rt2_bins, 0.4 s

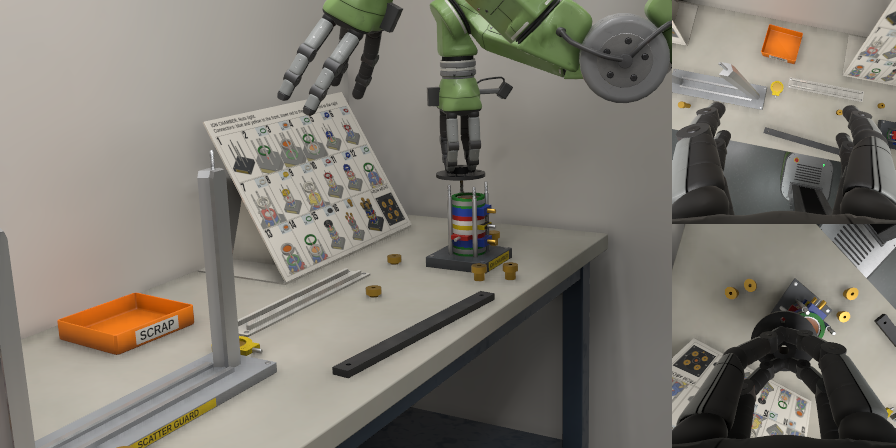R 527 -158 165, 0 0 -100, -62 79 0, 0, tips 20 -2 146, 18 4 146, -18 4 145, -18 -2 146. L 467 322 349, 47 8 -88, 17 -99 0, 126, tips 18 74 147, 18 -74 147, -18 -74 147, -18 74 147. Base. Camera -246 1350 478, 55 -80 -23, -83 -56 -5

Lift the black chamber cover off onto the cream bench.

0 171 88 110 127 128 74 254 128 130 127 128 124 126 128 124 126 128 131 126 129 128 128 128 128 128 0 128 128 128 128 128 128 128 128 128 128 128 128 128 128 128
